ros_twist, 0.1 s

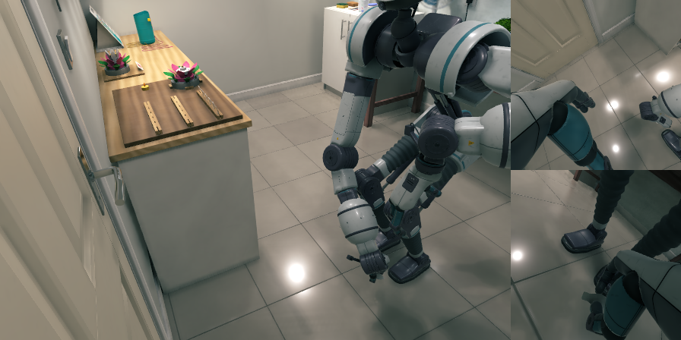R 222 106 94, -6 2 -100, -91 -42 5, 7, tips 24 38 133, 27 77 135, 8 54 93. L 398 351 742, -54 -1 -84, -84 0 54, 119, tips 22 14 152, 30 -130 154, 6 -130 154. Base. Camera 1065 841 1398, -31 -77 -56, -90 42 -7

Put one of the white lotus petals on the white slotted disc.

right_twist: {linear: {x: 0.004, y: 0.007, z: 0.003}, angular: {x: -0.03, y: -0.04, z: 0.15}}
right_gripper: {position: 0.010}
right_thumb: {thumb_x: 0.003, thumb_y: 0.029, thumb_z: -0.010}
right_index: {index_x: 0.010, index_y: -0.013, index_z: 0.000}
right_middle: {middle_x: 0.000, middle_y: 0.000, middle_z: 0.000}
left_twist: {linear: {x: 0.000, y: 0.000, z: 0.000}, angular: {x: 0.00, y: 0.00, z: 0.00}}
left_gripper: {position: 0.119}
left_thumb: {thumb_x: 0.000, thumb_y: 0.000, thumb_z: 0.000}
left_index: {index_x: 0.000, index_y: 0.000, index_z: 0.000}
left_middle: {middle_x: 0.000, middle_y: 0.000, middle_z: 0.000}
cmd_vel: {linear: {x: 0.000, y: 0.000}, angular: {z: 0.00}}
